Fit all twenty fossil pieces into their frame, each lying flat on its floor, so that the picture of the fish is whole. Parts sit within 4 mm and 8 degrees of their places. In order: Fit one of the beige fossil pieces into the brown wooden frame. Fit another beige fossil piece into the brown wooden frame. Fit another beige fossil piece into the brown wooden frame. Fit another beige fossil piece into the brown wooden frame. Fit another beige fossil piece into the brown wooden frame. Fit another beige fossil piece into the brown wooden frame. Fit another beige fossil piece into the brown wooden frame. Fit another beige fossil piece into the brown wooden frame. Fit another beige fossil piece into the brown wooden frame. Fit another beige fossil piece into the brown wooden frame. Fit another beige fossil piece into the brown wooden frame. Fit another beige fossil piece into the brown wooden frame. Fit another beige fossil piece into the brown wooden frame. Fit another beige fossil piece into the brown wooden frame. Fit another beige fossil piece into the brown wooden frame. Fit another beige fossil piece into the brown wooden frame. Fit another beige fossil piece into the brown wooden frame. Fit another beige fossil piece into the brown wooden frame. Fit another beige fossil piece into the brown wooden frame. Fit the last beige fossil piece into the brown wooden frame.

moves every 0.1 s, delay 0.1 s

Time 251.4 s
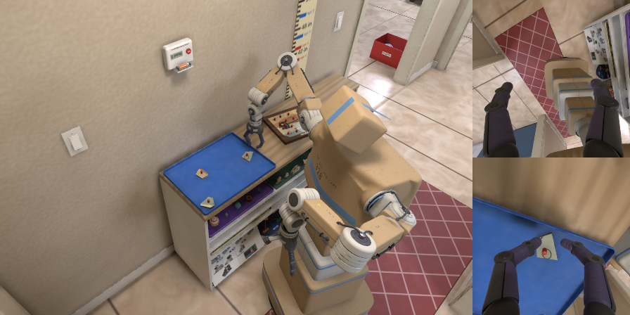C545 R523802583500600501586500449031t500476646i500523646e566696603 L542772408499600500469500595126t500575646i500426647e580696364

R485504482
R495503490
R500502495500500501500
hold
hold
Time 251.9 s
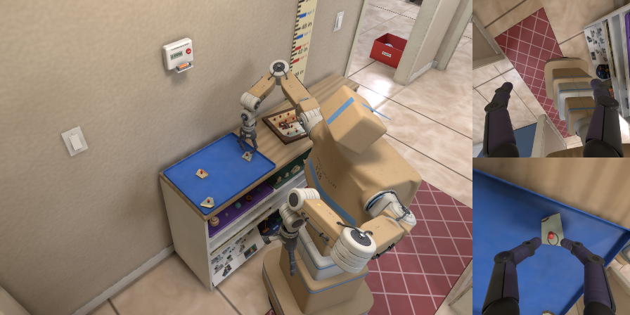C545 R516804577500600500585500448031t500476646i500523646e557705603 L543772408499600500469500595126t500575646i500426647e580696364

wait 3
R504505500t500505500i500495500
R504510501
R505514501t500505500i500495500
R504513500t500505500i500495500
R504509500t500505500i500495500
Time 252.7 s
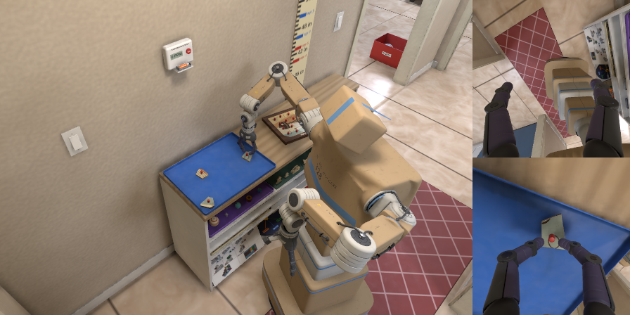C545 R516808578500600500586500448021t500481646i500519647e556708603 L542772408499600500469500595126t500575646i500426647e580696364

R505504499t500505500i500495500
Rt500505500i500495500
Rt500505500i500495500
R504498500t500501500i500499500
R504497500t500504498i500493497
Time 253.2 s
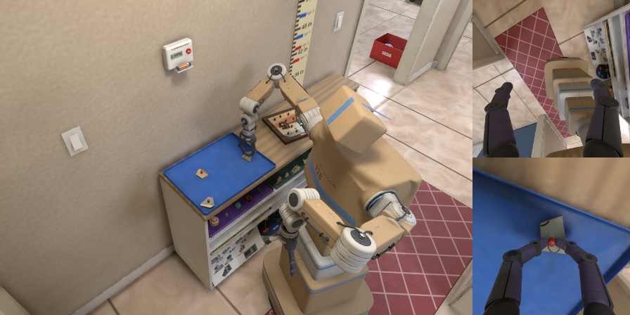C545 R516810577500600500586500448009t500487647i500513647e555710603 L543772408499600500469500595126t500575646i500426647e580696364

R504494500t500508496i500487494
R505490500t500511494i500484492
R505488499t500510495
R505490499t500511495i500484493
R504494499i500485494
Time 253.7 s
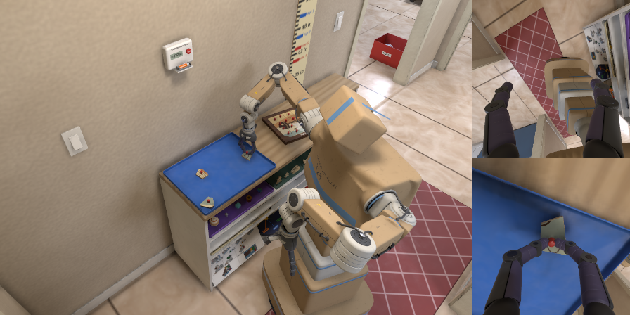C545 R516807578500600500586500448006t500488645i500512646e556708603 L543772408499600500469500595126t500575646i500426647e580696364

hold
hold
R504499500
hold
R504498500
R506494501
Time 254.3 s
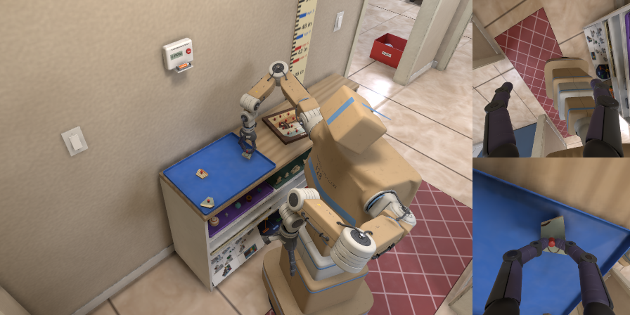C545 R516806578500600500586500448006t500489645i500512646e556707603 L542772408499600500469500595126t500575646i500426647e580696364

R510489503500502500500
R521485510500504500500e514486502
R533484519501507501500e525475501
R544487527501509501500
R549493530500511500500
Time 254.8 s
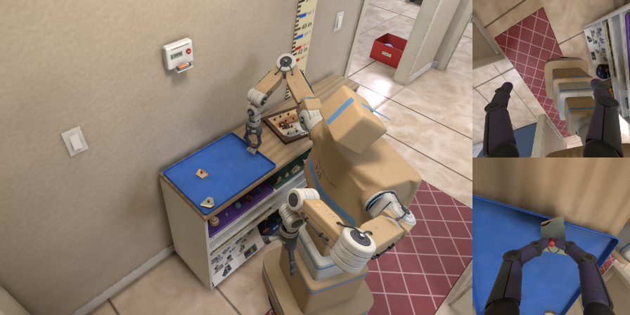C545 R525800583499600500581501442006t500489645i500512646e565698603 L543772408499600500469500595126t500575646i500426647e580696364

R551497533500512499500
R551500533500511499500
R552500532500511499500
R553500532500512499500
R553500531500512499500
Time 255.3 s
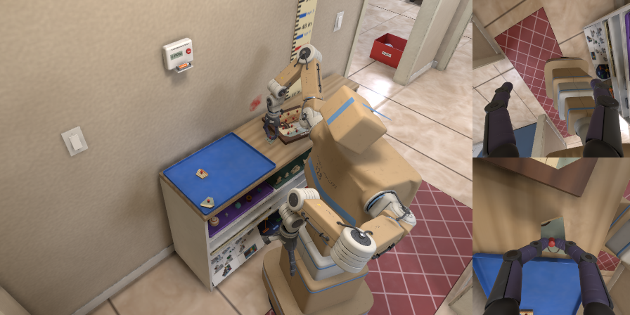C545 R550799600499600500568500426006t500489645i500512646e588684600 L543772408499600500469500595126t500575646i500426647e580696364

R553501531500511500500e516498497
R553501531501511500500
R554500532501512499500
R553500532500511499500
R552500531500511499500e503509506
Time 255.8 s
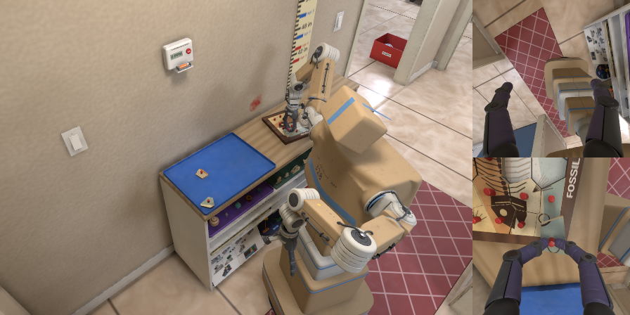C545 R577799616499600500551500414006t500489645i500512646e604680594 L543772408499600500469500595126t500575646i500426647e580696364

R552501531500512499500e490507509
R551501530501512499500t500510496i500484493e482508512
R549501530501511500500e485513515
R542502525501509500500
R531504517500506500500
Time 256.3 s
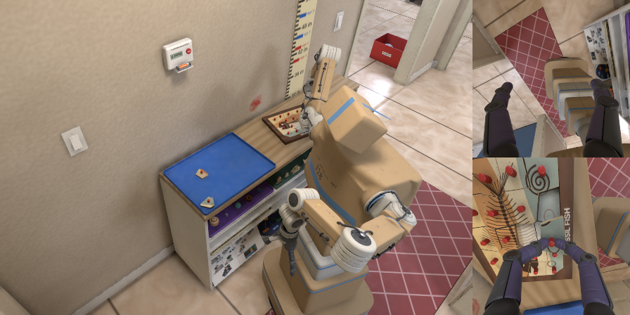C545 R602799632499600500532500405006t500489645i500512646e607681594 L542772408499600500469500595126t500575646i500426647e580696364

R518505509500503499500
R508505503501501499500
R503504500
hold
hold
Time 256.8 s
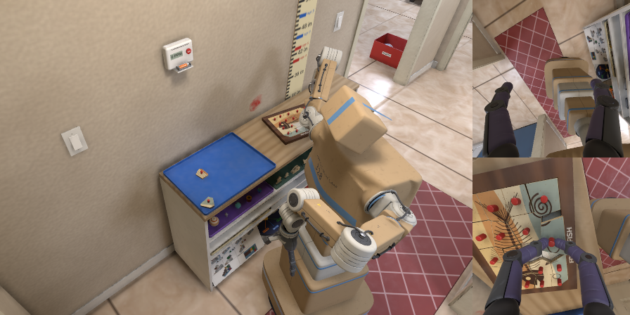C545 R608801636500600500528500404006t500489645i500512646e610685596 L542772408499600500469500595126t500575646i500426647e580696364

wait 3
R501502499
R501504499
R502507499500501500500
R502508499
R502508499
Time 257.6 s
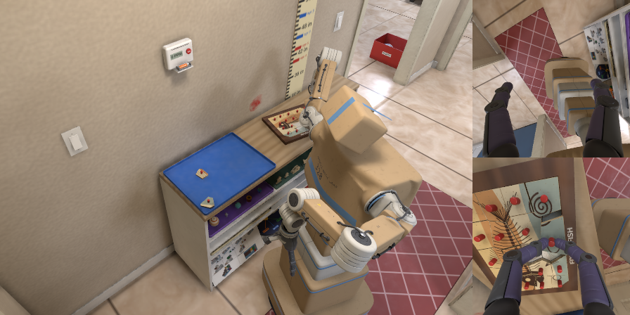C545 R608803636500600500528500404006t500489645i500512646e610686597 L543772408499600500469500595126t500575646i500426647e580696364

R502506500
hold
R502502499
hold
hold
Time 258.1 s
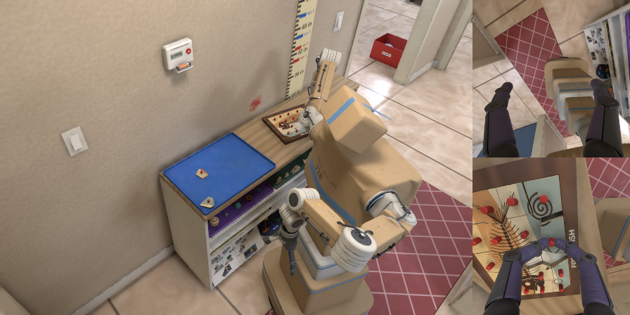C545 R608805636500600500528500404006t500489645i500512646e610687598 L543772408499600500469500595126t500575646i500426647e580696364

hold
hold
hold
R502500498
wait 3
R502501499
R502502499500499500500
R502505499
R502506499
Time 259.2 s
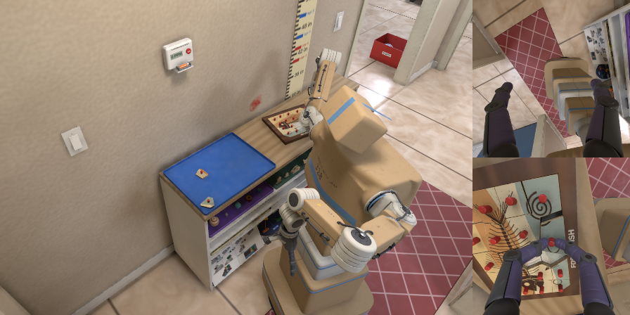C545 R608806636500600500528500404006t500489645i500512646e610688598 L543772408499600500469500595126t500575646i500426647e580696364

R503506499
R505504500
R507502501
R506502501
R505502500
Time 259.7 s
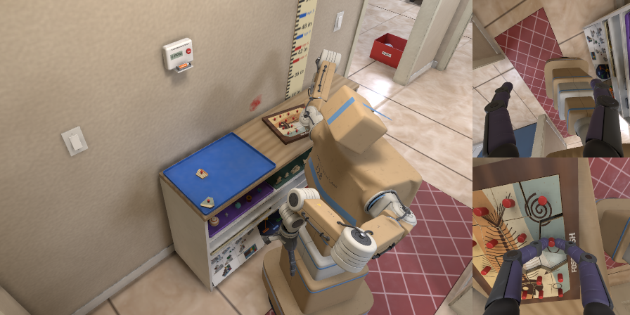C545 R609808636500600500528500404006t500489646i500512646e610690599 L543772408499600500469500595126t500575646i500426647e580696364

R503503499
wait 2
Rt500508497i500488495
R502501499t500503499i500496498
R502500499t500499500i500501500
R502498499t500497500i500503500
R502491499t500495500i500505500
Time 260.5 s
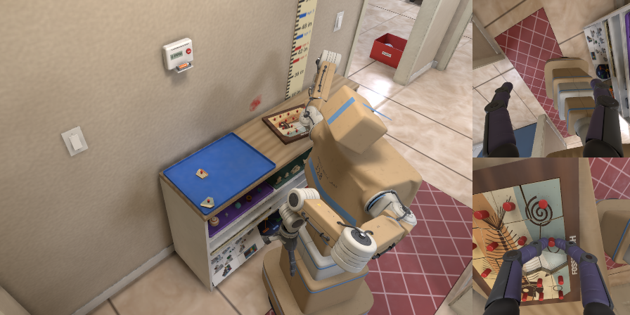C545 R609809637500600500528500404008t500488646i500513646e611690599 L543772408499600500469500595126t500575646i500426647e580696364

R502485499t500488500i500511500
R502484499t500491500i500509500
R502487499
R503493499
R502498499
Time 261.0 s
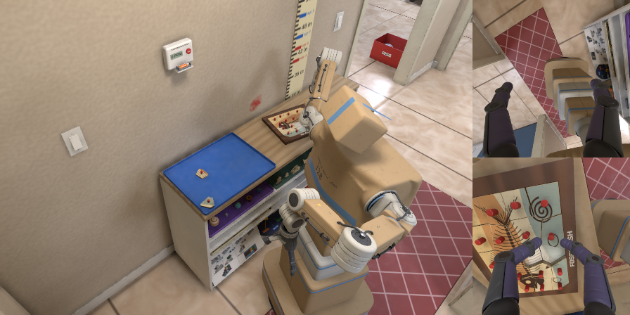C545 R609802637500600500528500404030t500476646i500523646e610685597 L543772408499600500469500595126t500575646i500426647e580696364

hold
hold
hold
B506503500
B518507500
B530511500
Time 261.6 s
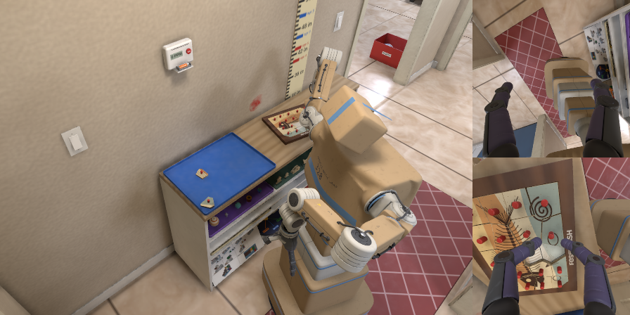C545 R609802636500600500528500404031t500476646i500524646e609685596 L542772408499600500469500595126t500575646i500426647e579696363

B538515500
B541516500
B537515500
B529511500
B518507500
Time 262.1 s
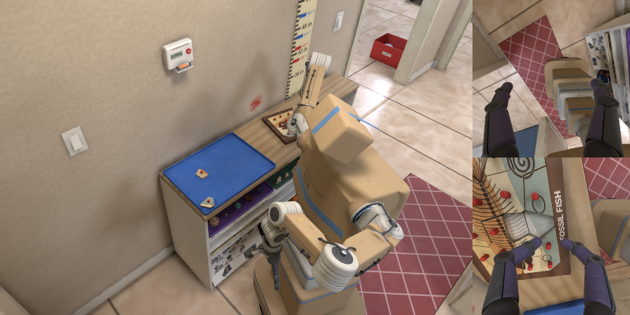C545 R593801623500600500528500404031t500476646i500524646e595685583 L526773395500600500469500595126t500575646i500426647e564696351

hold
hold
hold
hold
hold
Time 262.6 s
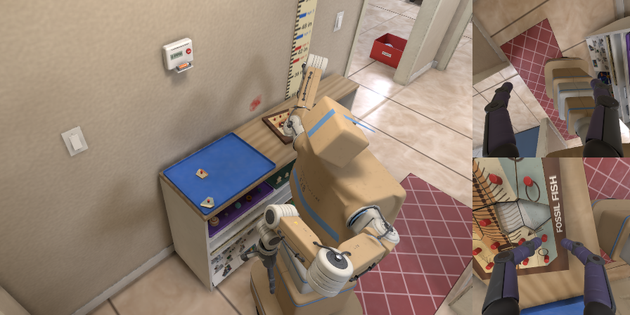C545 R591802621500600500528500404031t500476646i500524646e591685581 L524772393499600500469500595126t500575646i500426647e561696348

hold
hold
hold
R497501496
R490501492
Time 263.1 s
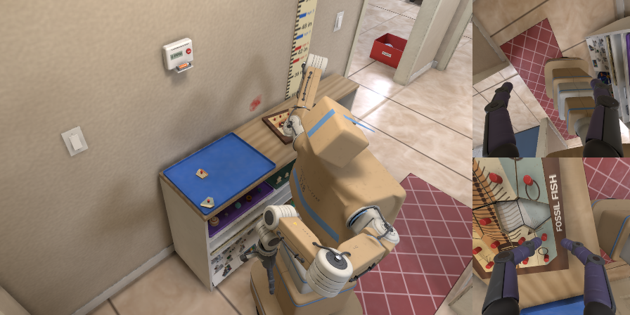C545 R590802621500600500528500404031t500476646i500524646e591685580 L523772393499600500469500595126t500575646i500426647e561696348

R478501485
R467501479
R458501473
R453501470
R452501469
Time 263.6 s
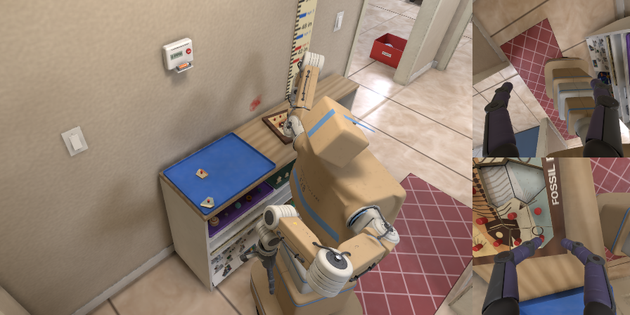C545 R576802613500600500528500404031t500476646i500524646e585681580 L523772392499600500469500595126t500575646i500426647e561696348

R450501468500501501500
R450501469
R450501469
R451500469
R451500469
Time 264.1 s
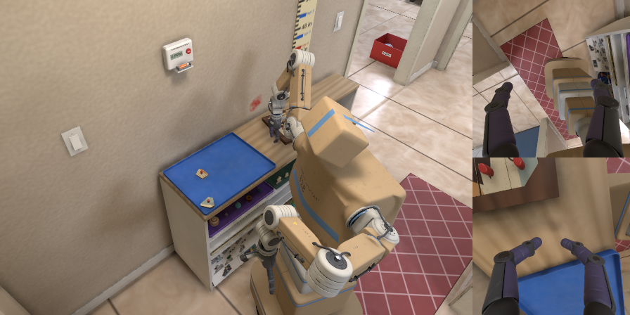C545 R549802598500600501527501404031t500476646i500524646e573679580 L523772392499600500469500595126t500575646i500426647e561696348

R451500469
R449501469
R449501469
R449500469
R450499469500501501500
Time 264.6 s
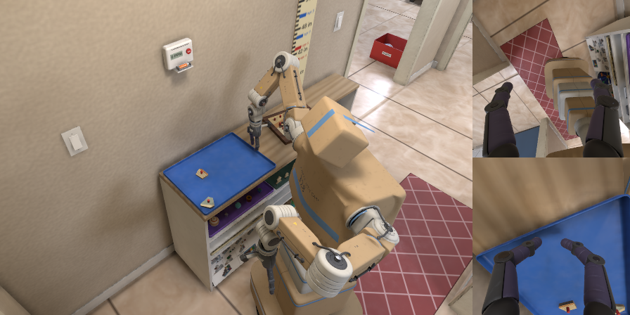C545 R525802584500600501528501404031t500476646i500524646e558684583 L523772392499600500469500595126t500575646i500426647e561696348

R450500468
R451500468
R452499468e451533493
R451498469e447521480
R450499468499501501500
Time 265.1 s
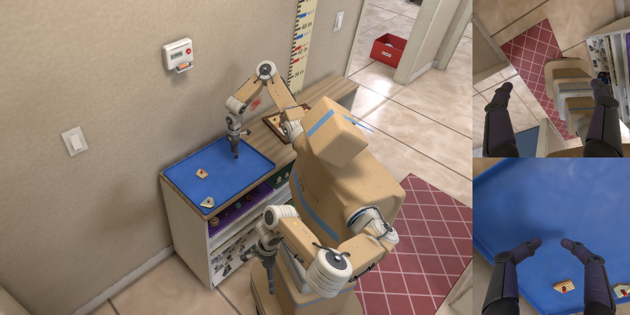C545 R496802567500600501526501404031t500476646i500524646e538697584 L523772393499600500469500595126t500575646i500426647e561696348

R449499466
R449499466
R452501467
R455502468
R467503475
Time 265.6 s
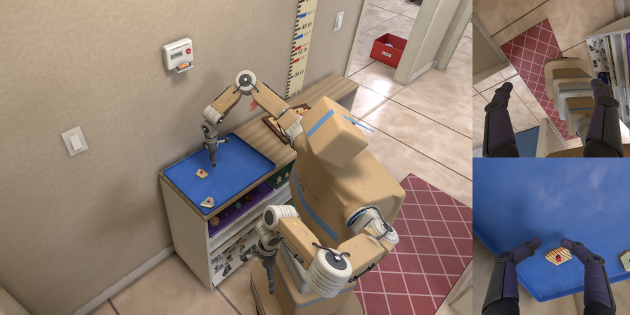C545 R469802552501600501525500403031t500476646i500524646e515697565 L523772392499600500469500595126t500575646i500426647e561696348

R479504482
R492504491
R499503496
R502501499500500500500
hold
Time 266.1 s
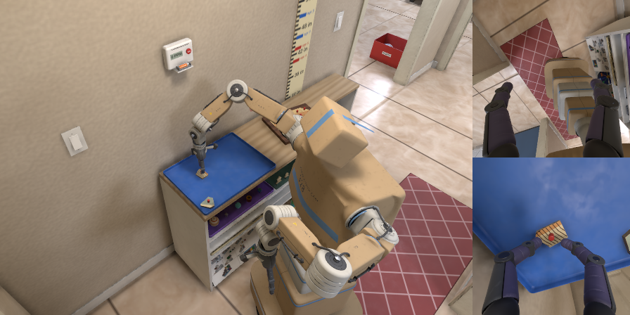C545 R458805545500600500526500403031t500476646i500524646e508700555 L523772393499600500469500595126t500575646i500426647e561696348

hold
hold
hold
R503505498t500504500i500496500
R503510498
R503513499t500504500i500496500
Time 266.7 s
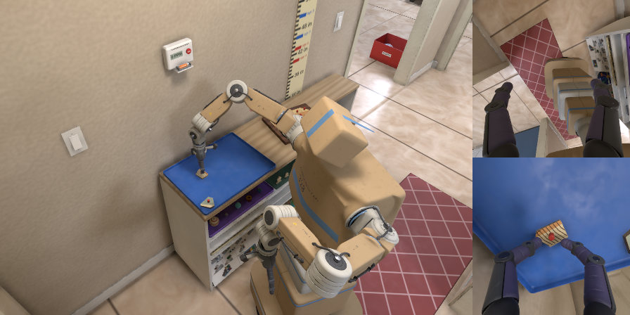C545 R458805545500600500526500403029t500477646i500523646e507700555 L523772392499600500469500595126t500575646i500426647e561696348

R504512499t500504500i500496500
R504508499t500504500i500496500
R504504499t500504500i500496500
R503501499t500504500i500496500
Rt500504500i500496500
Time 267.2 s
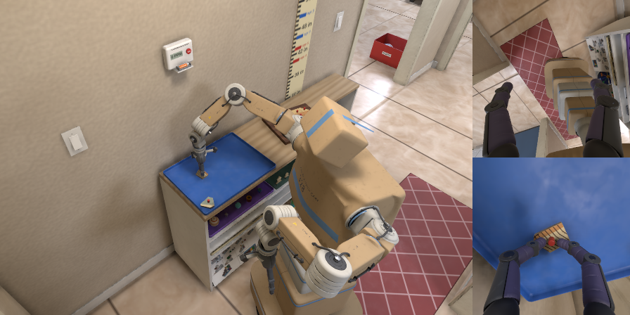C545 R458810545500600500526500403016t500484646i500517646e506703554 L523772392499600500469500595126t500575646i500426647e561696348

Rt500504500i500496500
R504498499t500504500i500496500
R504494499t500501499i500498499
R504491499t500505498i500492497
R504490498t500509496i500486494
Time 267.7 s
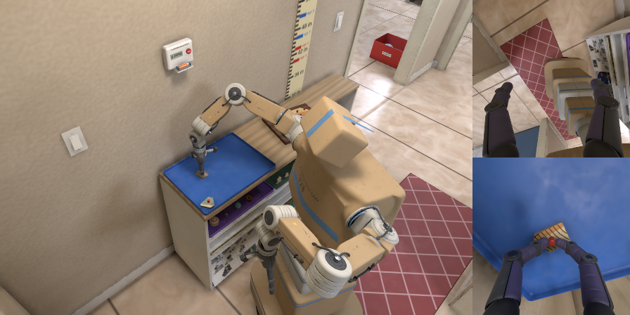C545 R458809545500600500526500403009t500488646i500514647e506703554 L523772392499600500469500595126t500575646i500426647e561696348

R504491498t500510495i500485493
R503494499t500510495i500484493
Rt500510496
hold
hold
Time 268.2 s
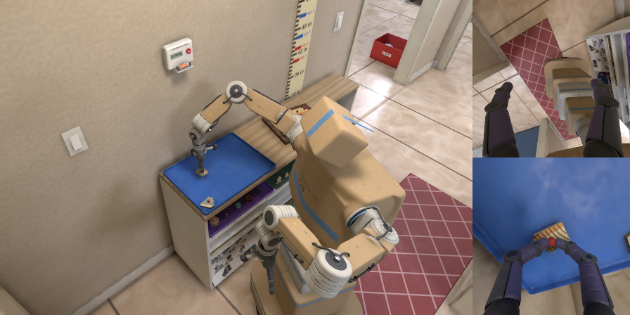C545 R458806545500600500526500403006t500489645i500512646e507701555 L523772392499600500469500595126t500575646i500426647e561696348

R506496500500500500500
R510490503500499500500
R521485512500496500500
R532484520500493500500
R541488528500491500500
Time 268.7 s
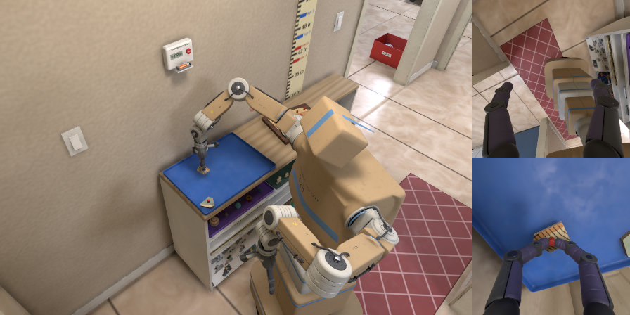C545 R461802547500600500529500404006t500489645i500512646e510698558 L523772392499600500469500595126t500575646i500426647e561696348

R546494531500489499500
R550497534501489499500
R551498534501489499500
R550499533501489499500
R550500533501488499500e533505523
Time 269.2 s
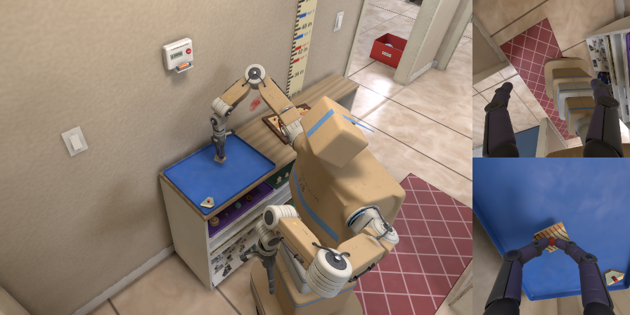C545 R483799564499600500546500411006t500489645i500512646e530695578 L523772393499600500469500595126t500575646i500426647e561696348

R550500534501488499500e531497514
R549499534501488499500e528490507
R550499535501488499500e525489503
R549500535501488499500
R549500535501488499500
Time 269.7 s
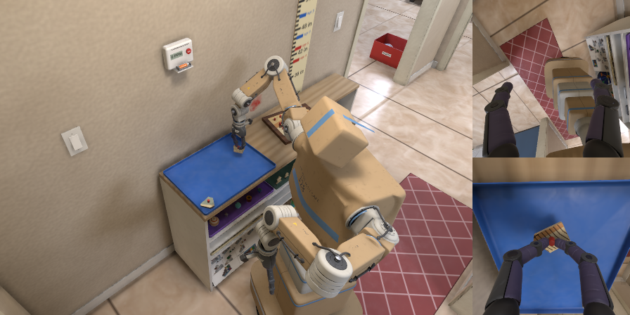C545 R507799581499600500564500423006t500489645i500512646e552689585 L523772392499600500469500595126t500575646i500426647e561696348

R548500534501488500500
R548500533500488500500
R549500534500487500500
R549500534501487499500
R548500534501488499500
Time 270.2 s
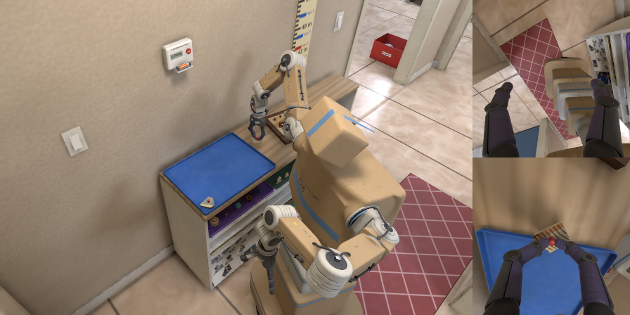C545 R531799599499600499578500438006t500489645i500512646e567682582 L523772393499600500469500595126t500575646i500426647e561696348

R548500534501488500500
R548500533500488500500
R548500532500488499500
R548500533501488499500
R547500533501488500500
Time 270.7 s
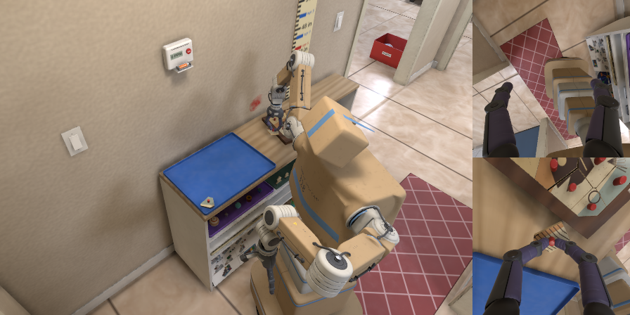C545 R555799616500600499590500456006t500489645i500512646e576681582 L524772393499600500469500595126t500575646i500426647e561696348

R548500534501488500500
R549500534501488500500
R548500533501488500500
R544501530501489499500
R539502526501490499500
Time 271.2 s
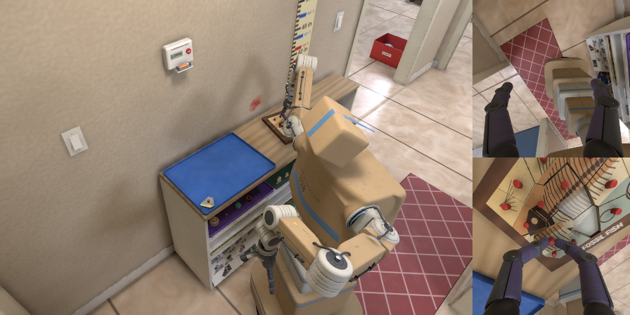C545 R579799634499600500597501476006t500489645i500512646e582688585 L524772393499600500469500595126t500575646i500426647e561696348

R527504517500493500500
R516504509
R507504502501499499500
R503503499
R502502498
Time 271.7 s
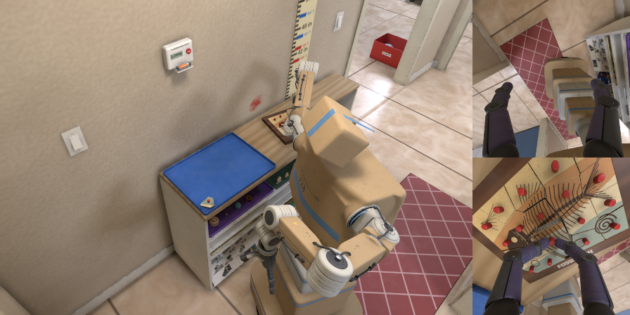C545 R591800643499600500599501486006t500489645i500512646e585696589 L524772393499600500469500595126t500575646i500426647e561696348

hold
hold
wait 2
R502502498
R503504498
R503507499
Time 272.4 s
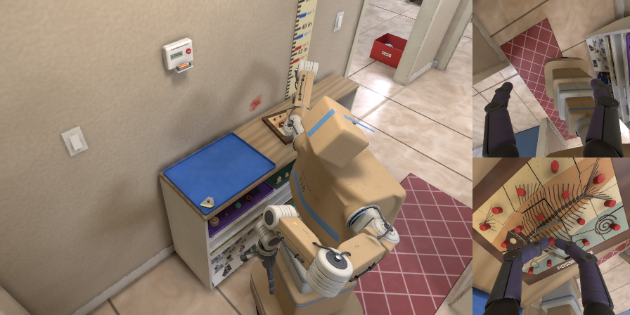C545 R591801643500600500599500486006t500489645i500512646e585696589 L523772393499600500469500595126t500575646i500426647e561696348

R503509499
R502509498e495519508
R502507497e496518508
R502504497
hold
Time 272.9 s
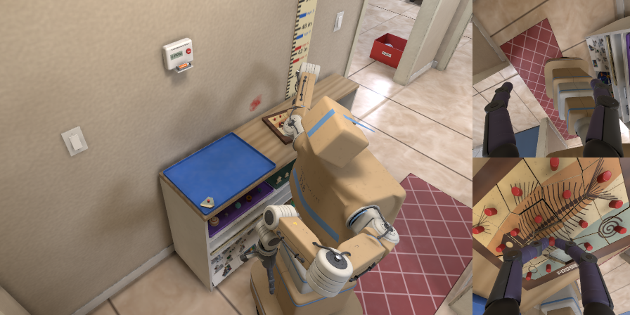C545 R591805643500600500599500486006t500489645i500512646e587699589 L524772393499600500469500595126t500575646i500426647e561696348

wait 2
R502501498
R502502498
R502504498
R502506497
R502506497
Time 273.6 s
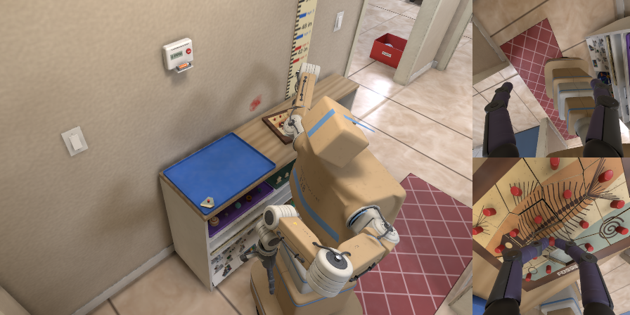C545 R591806643500600500599500486006t500489645i500512646e587700590 L523772393499600500469500595126t500575646i500426647e561696348

R501504498e493517508
R501503499
R501502498
R501503498500499500500
hold
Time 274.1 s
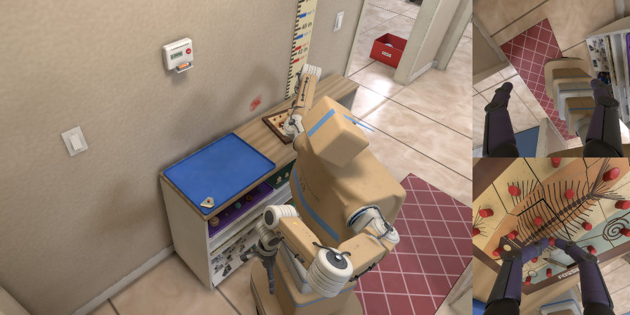C545 R591808643500600500599500486006t500489645i500512646e589702590 L524772393499600500469500595126t500575646i500426647e561696348

R502502498
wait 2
Rt500508497i500489496
Rt500503499i500496499
R502500497t500499500i500501500
R502498497t500497500i500503500
R502492498t500495500i500505500
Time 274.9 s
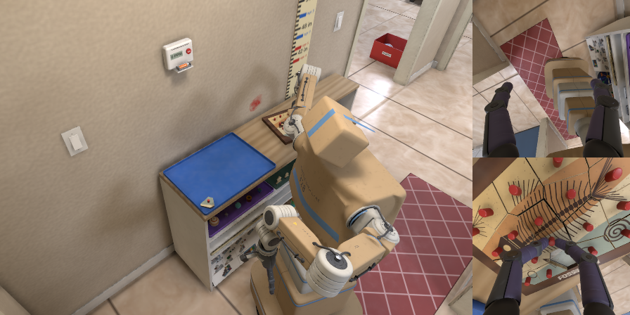C545 R591808643500600500599500487008t500488646i500513646e588702590 L523772393499600500469500595126t500575646i500426647e561696348

R502485498t500488500i500511500
R502484497t500490500i500508500
R502488497t500494500
hold
hold
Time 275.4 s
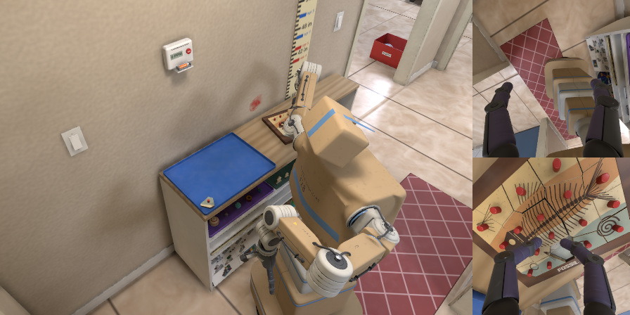C545 R591802643500600501599500487030t500476646i500523646e588698589 L523772392499600500469500595126t500575646i500426647e561696348

R502500498
R502500498
hold
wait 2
R501501497
hold
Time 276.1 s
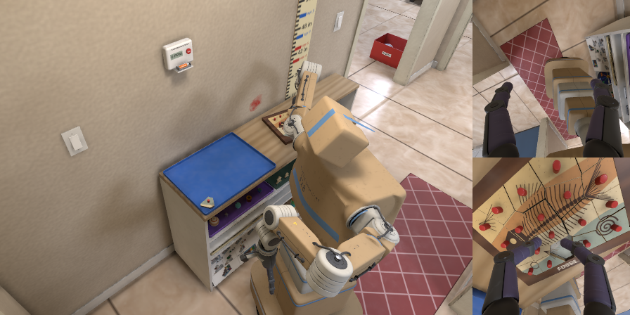C545 R591802643500600500599500487030t500476646i500523646e588697588 L523772393499600500469500595126t500575646i500426647e561696348

hold
hold
B503501500
B511505500
B523511500
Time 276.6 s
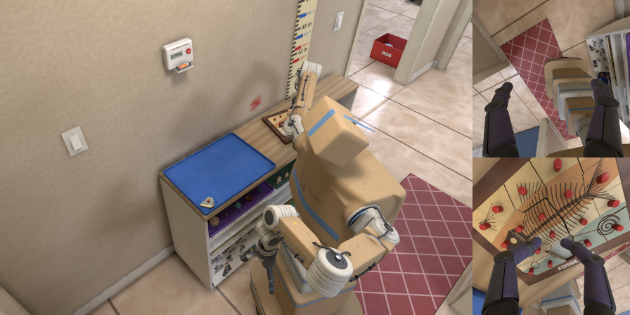C545 R590802642500600500599500487030t500476646i500523646e588697588 L523772392499600500469500595126t500575646i500426647e560696348

B534516501
B541519501
B544521501
R504502498 B544521501
B540518501
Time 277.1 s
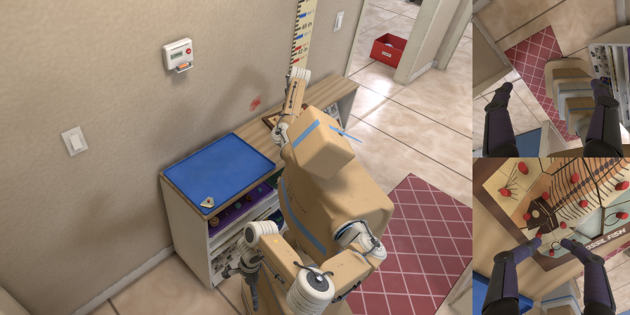C545 R574802628500600500599500488030t500476646i500523646e574697575 L508772377499600500468500595126t500575646i500426647e547696335

B531514500
B520509500
hold
R503501500
R502501500
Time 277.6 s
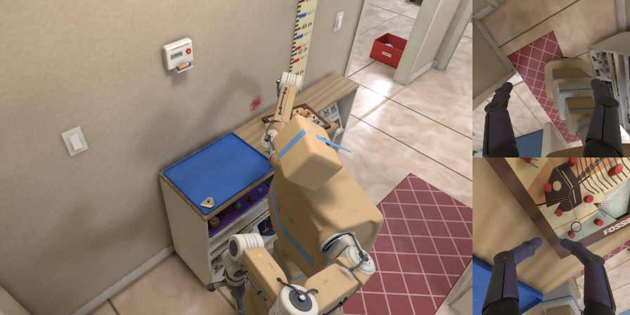C545 R565802619500600500599500488030t500476646i500523646e563698565 L499772369499600500469500595126t500575646i500426647e536696325

hold
hold
hold
hold
R498501495
